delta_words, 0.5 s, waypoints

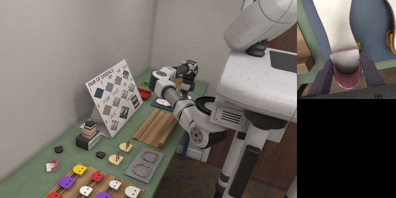R 296 690 1319, -2 100 -2, 40 3 92, 45. Base. Camera 761, 5 47 88, 99 -11 0

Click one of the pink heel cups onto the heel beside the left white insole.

R down 7 tipleft 1 close 10 B500500500
